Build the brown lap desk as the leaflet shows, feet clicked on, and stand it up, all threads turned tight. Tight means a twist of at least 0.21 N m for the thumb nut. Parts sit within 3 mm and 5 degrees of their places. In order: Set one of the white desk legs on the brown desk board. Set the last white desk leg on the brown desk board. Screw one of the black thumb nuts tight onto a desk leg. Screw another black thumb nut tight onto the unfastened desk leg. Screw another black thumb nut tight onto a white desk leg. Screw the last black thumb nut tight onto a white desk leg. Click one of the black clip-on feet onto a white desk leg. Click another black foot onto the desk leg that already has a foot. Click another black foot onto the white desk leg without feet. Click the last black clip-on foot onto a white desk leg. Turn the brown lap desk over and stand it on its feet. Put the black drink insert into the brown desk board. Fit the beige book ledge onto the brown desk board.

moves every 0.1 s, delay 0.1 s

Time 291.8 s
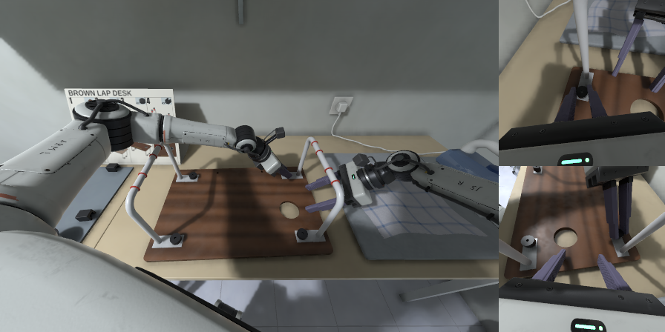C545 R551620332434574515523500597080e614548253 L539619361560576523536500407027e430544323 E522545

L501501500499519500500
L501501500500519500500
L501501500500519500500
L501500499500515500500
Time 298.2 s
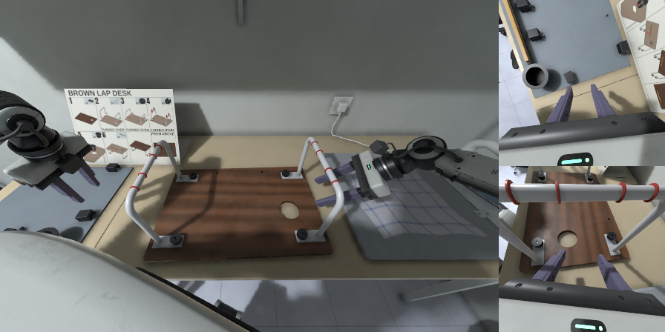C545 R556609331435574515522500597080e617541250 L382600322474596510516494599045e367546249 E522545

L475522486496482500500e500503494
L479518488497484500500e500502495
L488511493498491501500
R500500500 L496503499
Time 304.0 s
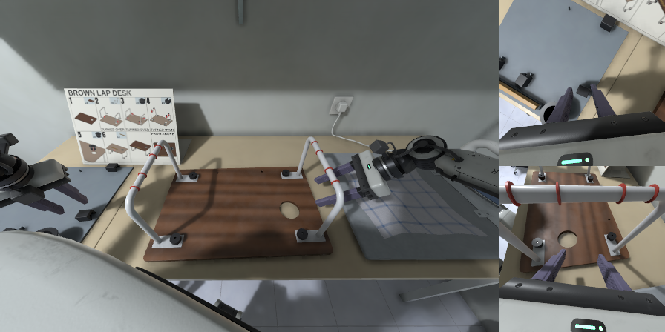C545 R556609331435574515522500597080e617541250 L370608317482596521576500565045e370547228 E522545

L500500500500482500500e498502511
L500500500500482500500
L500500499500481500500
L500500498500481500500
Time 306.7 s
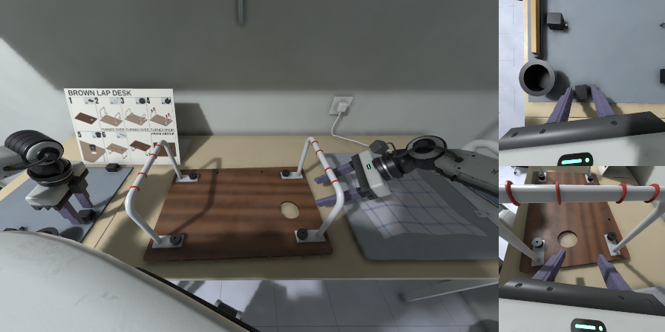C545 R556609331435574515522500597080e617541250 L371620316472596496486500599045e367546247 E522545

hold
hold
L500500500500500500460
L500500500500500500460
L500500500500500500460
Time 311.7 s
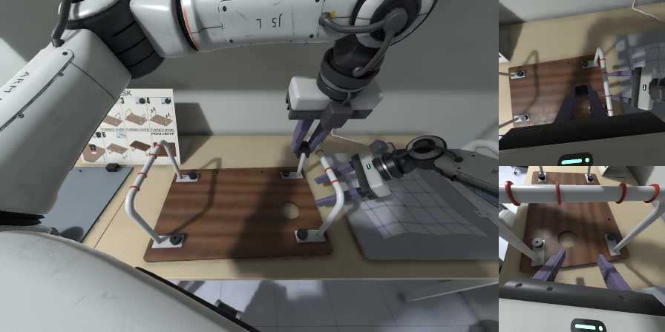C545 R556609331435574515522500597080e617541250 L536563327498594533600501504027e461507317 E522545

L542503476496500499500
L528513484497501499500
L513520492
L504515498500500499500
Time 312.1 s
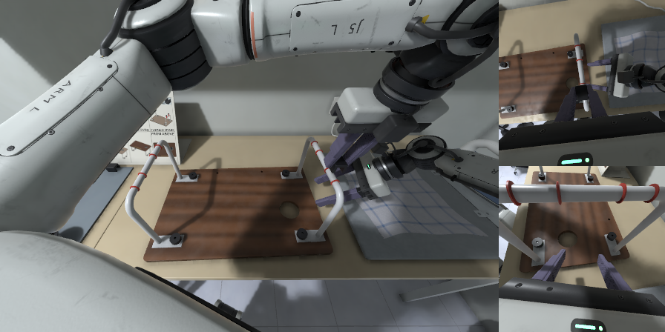C545 R556609331435574515522500597080e617541250 L551566318498596527600501504027e478508311 E522545

hold
hold
hold
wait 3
L499502502
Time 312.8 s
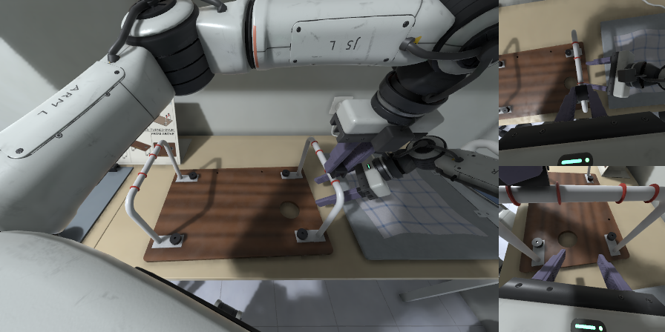C545 R556609331435574515522500597080e617541250 L552569318499596528600500504027e479510312 E522545

L499504503
L500504502
L500503500
L500505499
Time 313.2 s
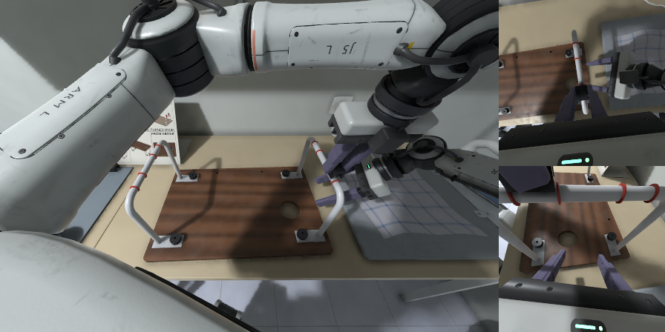C545 R556609331435574515522500597080e617541250 L552570319499596528600500504027e478511312 E522545

L500508500
L500510501
L500511500
L500512500
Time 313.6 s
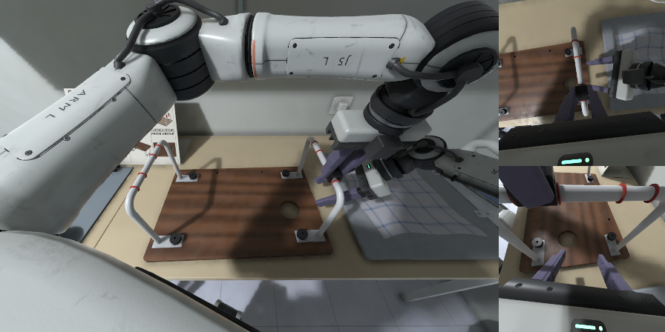C545 R556609331435574515522500597080e617541250 L552574319499596528600500504027e478512313 E522545

L500513500
L500520500499500500500
L500525500
L500526500
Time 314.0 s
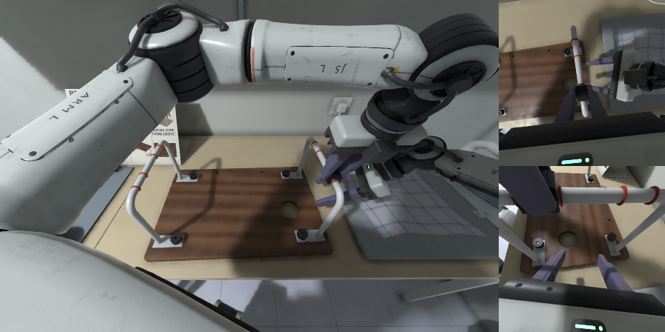C544 R556609331435575515522499597080e618542251 L552575319500596529600499505027e479514314 E522545

hold
hold
hold
L500518500
L500511500
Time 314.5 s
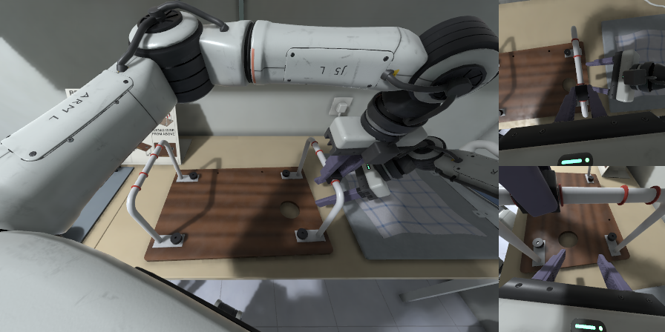C544 R556609331435574515522500597080e618542250 L552575319500595530600499505027e479513314 E522545

L500504500
L500499500
L500498500
L500497500
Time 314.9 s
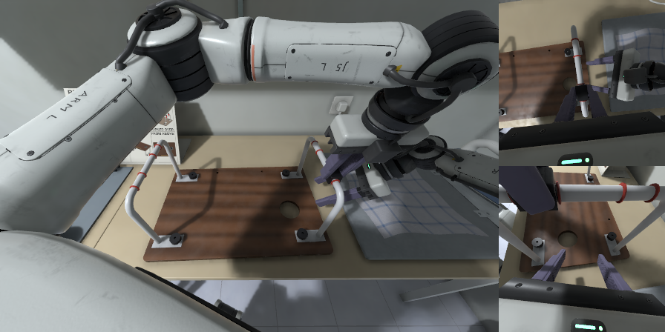C545 R556609331435574515522500597080e617541250 L551575319499596529600500505027e478513313 E522545

hold
hold
hold
L500497499498500500510
L499497499498501500507
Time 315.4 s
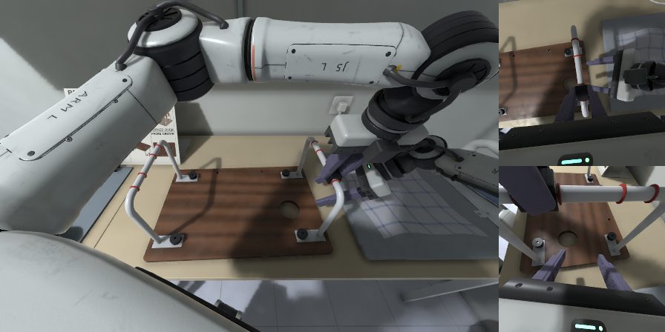C545 R556609331435574515522500597080e617541250 L552575319499596529600500505027e478513313 E522545

L499497499499501500500
hold
L499493501
L497477503501500500500
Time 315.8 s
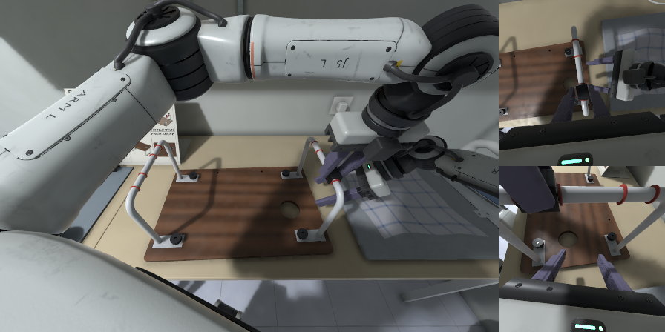C545 R556609331435574515522500597080e617541250 L551574319499596528600500505034e478513313 E522545

L490467514503500500500
L479468531504500500500
L469474544505500500500
L463479550506499500500
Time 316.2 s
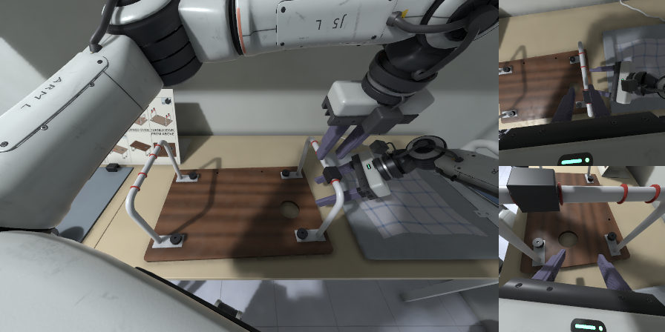C545 R556609331435574515522500597080e617541250 L545560328499595532600499504034e469506314 E522545

L459485550507499501500e461493508
L454492546506499501500e457496508
L448499540505497501500
L443506534504495502500
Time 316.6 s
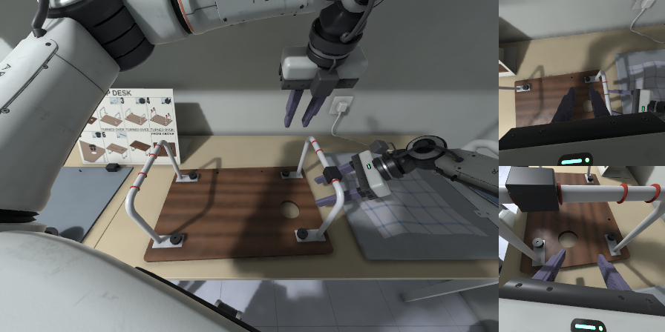C545 R556609331435574515522500597080e617541250 L528555347498592540600499505034e455504317 E522545

L441512528503494503500
L439516522503493503500
L438519518503492503500
L438521516502492503500
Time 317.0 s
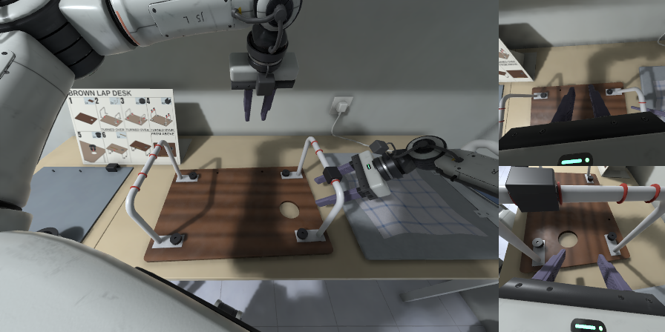C545 R556609331435574515522500597080e617541250 L502559360492589545599502514034e434508319 E522545

L439521516502493503500
L439521515502493503500e457513488
L438521515502493502500e459513485
L438520515502493502500
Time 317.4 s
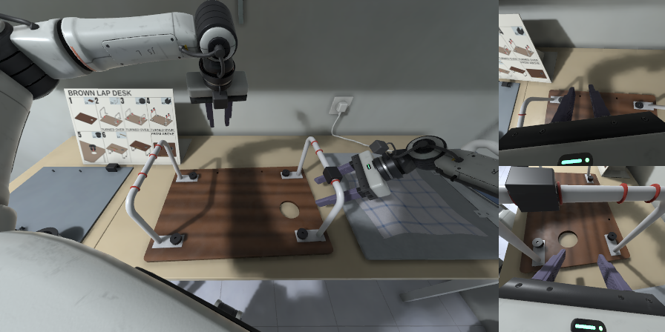C545 R556609331435574515522500597080e617541250 L475569367484587546597505525034e414515315 E522545

L438521515502493503500
L439521516502493503500
L439521516502492502500
L438521515502492502500
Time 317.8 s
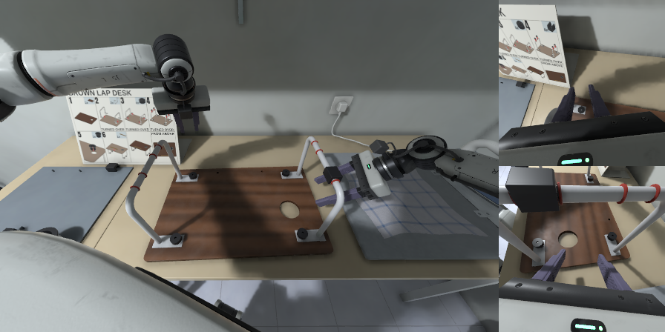C545 R556609331435574515522500597080e617541250 L444579375475585547593507537034e394525305 E522545

L438520514503493503500e475512478
L438520512503493503500
L440517509503492502500
L444516505502489502500
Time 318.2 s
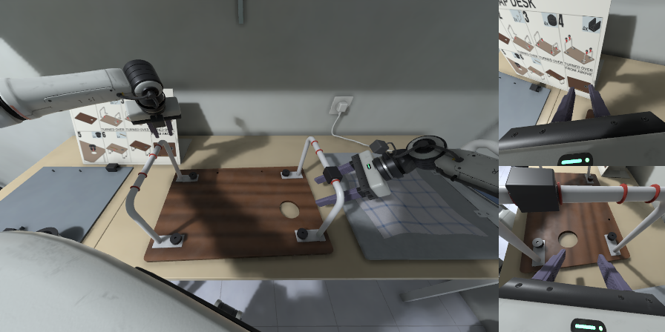C545 R556609331435574515522500597080e617541250 L416588380467582546588509547034e383531295 E522545

L452512502502486502500
L460510499502483501500
L464507497503480500500
L466506495503478500500
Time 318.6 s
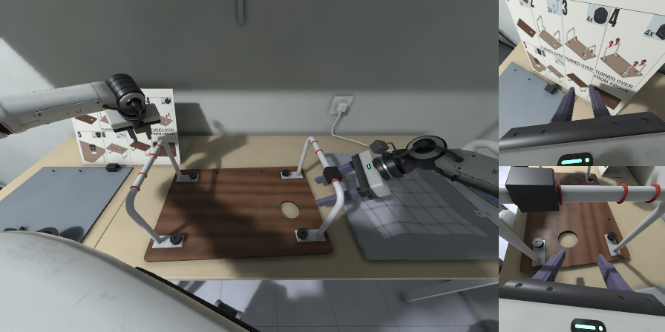C545 R556609331435574515522500597080e617541250 L395593381456580540574508566034e382533293 E522545

L469505493502477500500
L471505491502478500500
L471504489502478500500
L471503488502478500500e505497506
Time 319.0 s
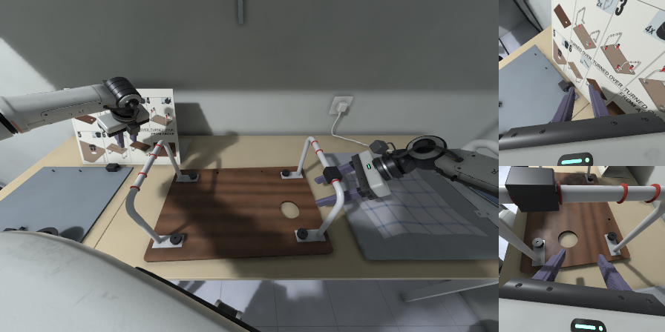C545 R556609331435574515522500597080e617541250 L383596378446579527551505586034e383534294 E522545

L473503488502478500500
L474503489502478500500
L475508489502479500500
L478512491502482500500
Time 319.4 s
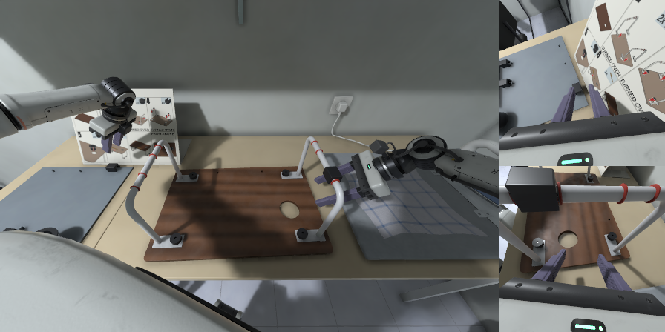C545 R556609331435574515522500597080e617541250 L369598372439579508515502599034e385533297 E522545

L484518493501487500500
L492525496501494500500
L497523498501498500500
L499511500
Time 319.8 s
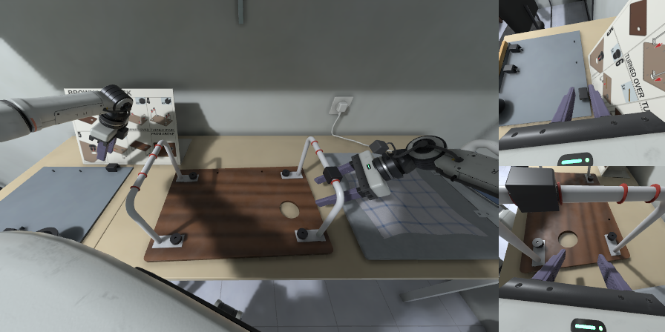C545 R556609331435574515522500597080e617541250 L364605369439579499499500600034e386535299 E522545

L500502500
hold
hold
hold
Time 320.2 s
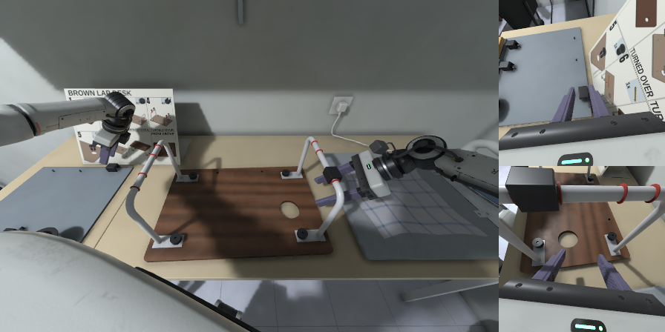C545 R556609331435574515522500597080e617541250 L363608369439579499499500600034e387536299 E522545

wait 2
L498509501499501501500
L496518501499502501500
R500500500 L496520501
L496517501
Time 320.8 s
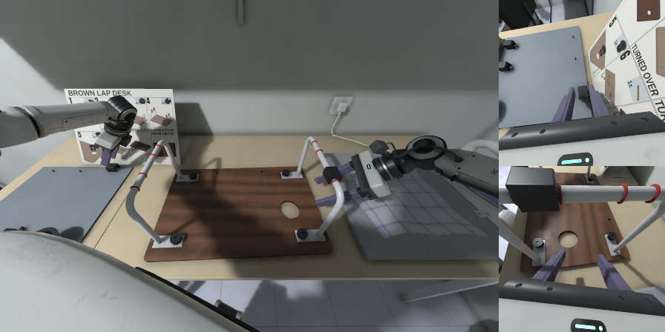C545 R556609331435574515522500597080e617541250 L362613369438579499500501600034e388537300 E522545

L498516500
L498515500
L499509500
hold
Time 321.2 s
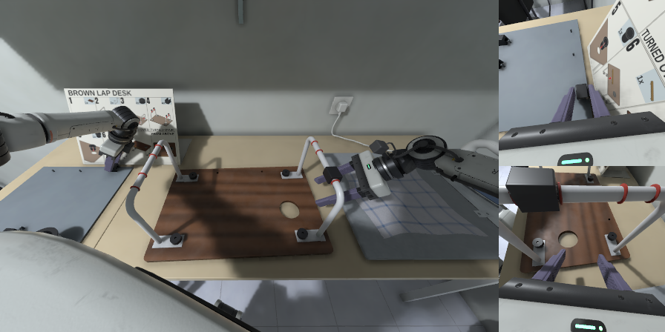C545 R556609331435574515522500597080e617541250 L361619370438578500500501600034e389539302 E522545

hold
hold
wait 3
L500499500
hold
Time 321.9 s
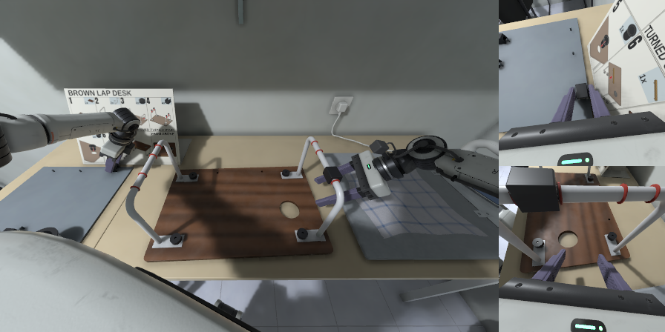C545 R556609331435574515522500597080e617541250 L361620370438579500500501600034e389539301 E522545

hold
hold
L500500500500500500466
hold
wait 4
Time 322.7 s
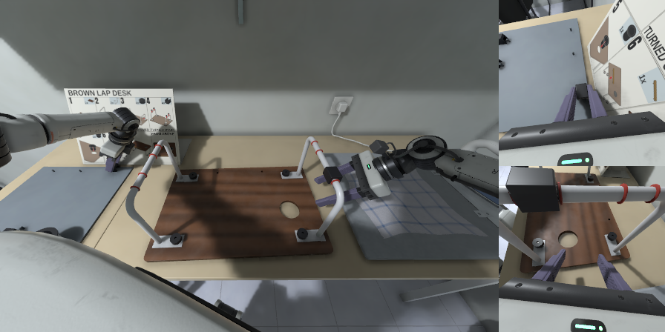C545 R556609331435574515522500597080e617541250 L361620370438579500500501600027e389539301 E522545

L501493500
L503479500
L504470500
L504469500
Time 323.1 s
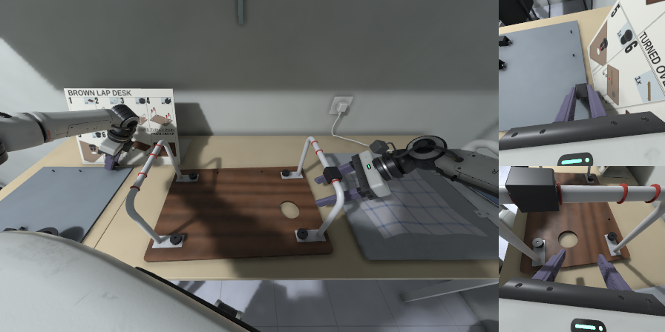C545 R556609331435574515522500597080e617541250 L362614370438579500500500600027e387537300 E522545

Re500500501 L503477500e497491497
L501490499
hold
hold
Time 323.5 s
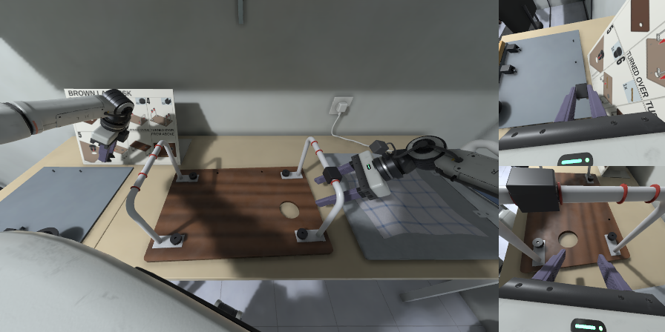C545 R556609331435574515522500597080e617541250 L363606369438579500500501600027e386535299 E522545

hold
R511493494500508500500 L516492501500506500500
R522487489500515500500 L534483502500513500500
R528483486500518500500 L546476502501516500500
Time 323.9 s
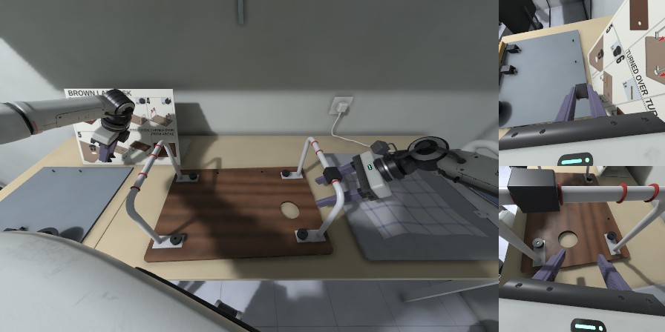C545 R559607329437575520530500595080e623539242 L368604370438579504507501600027e385534297 E522545

R529484486500519500500 L550475502500518500500
R529483487500520500500 L552474503499519500500
R530483486499520500500 L554473503499519500500
R529483485499519501500 L555474502500519500500
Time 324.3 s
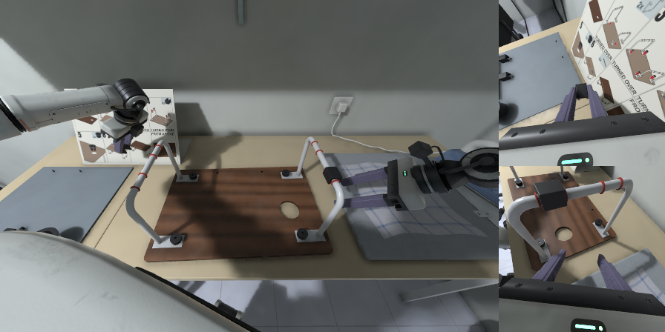C545 R570601324444575536554499584080e629534229 L387594371441578519531500595027e384533297 E522545

R529483485500519501500 L555475501500519499500e508488507
R530483485500519500500e505488464 L556477501499520499500
R530483485499519500500 L556478500499520500500
R530483485499520500500 L557480499500520500500
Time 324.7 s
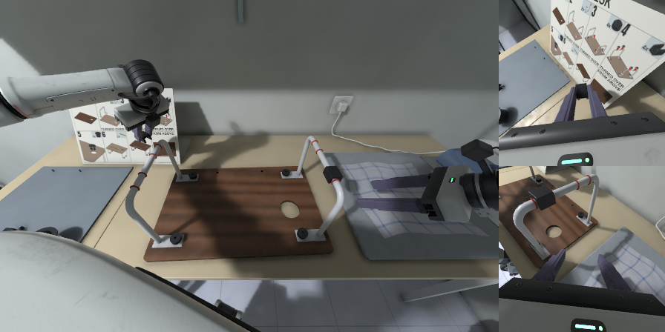C545 R585592317459574553579500562080e633527208 L415581372451579538561500579027e389526301 E522545

R530484484499520500500 L558482497500520499500
R531483484499519500500 L559484496500520499500
R531484484499519500500 L560486495500520500500
R531484485500520500500 L561489494500519500500
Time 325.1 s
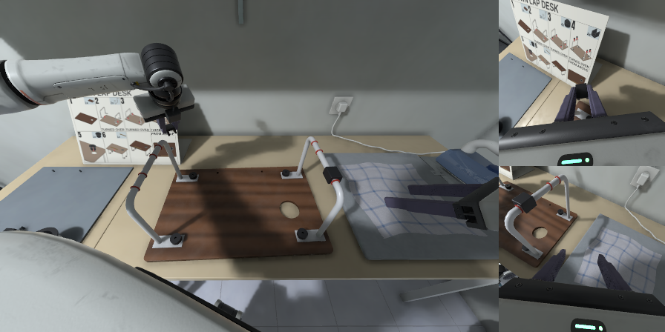C545 R599585310476575562594500535080e633529193 L441573370465578551582500557027e397522307 E522545

R531483484500520500500 L560491493500520499500e524487513
R531483483499519500500 L560492491500520499500
R531483483499519500500 L560491490500520499500
R531484483499520500500 L561493489499519500500
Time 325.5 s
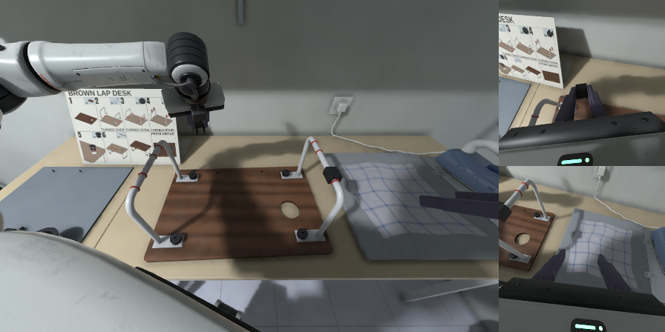C545 R611578303493575566600500509080e632532186 L465570367479578559594500533027e405518312 E522545

R531484482500520500500 L561493488500518500500e533490512
R531484482500520500500 L560493487500513499500e537488511
R530483482499519500500 L559492487500509499500e543489510
R530484482499519500500 L557493486e549491509
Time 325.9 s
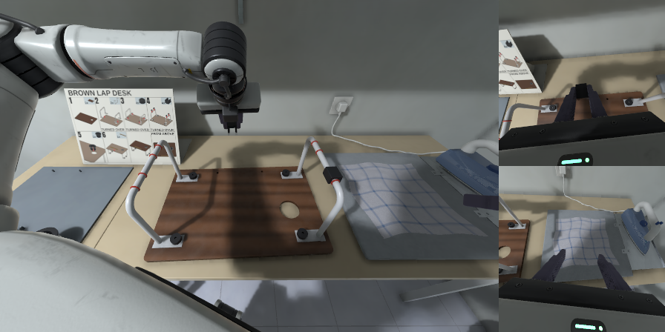C545 R627570295516575564597501475080e630535179 L495566361496579562600500507027e426512319 E522545

R532483482500520500500 L556494485e554492506
R531483481500520500500 L557494484e556491501
R530484481499519500500 L557494483
R528485482499518500500 L556494483
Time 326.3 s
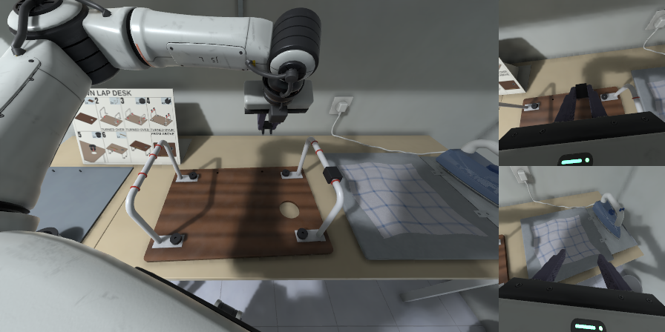C545 R640562286534575556585501447080e630535178 L520563354496579561600501505027e451509319 E522545

R524487485499516499500 L555495483
R514492491500509499500 L552498484
R504497497500503500500 L546503486
L530512491
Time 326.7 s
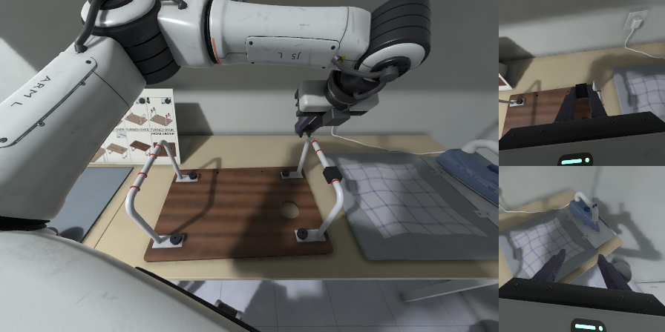C545 R649557281544575549574500433080e630534179 L541561348496579561600501505027e469508315 E522545

L514519497
L504514500500501499500
L501505500
hold
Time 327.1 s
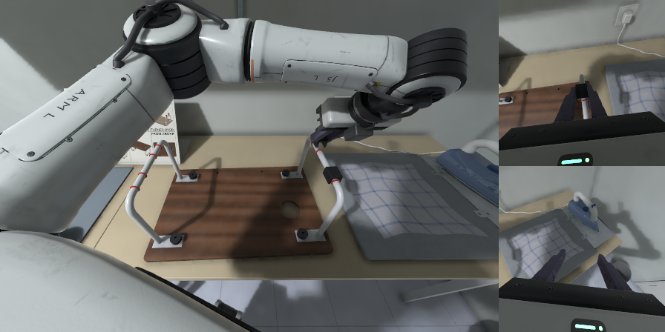C545 R649557281544576548574500432080e630534179 L550567345497579562600500504027e478512313 E522545

hold
hold
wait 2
L500502502
L501504503
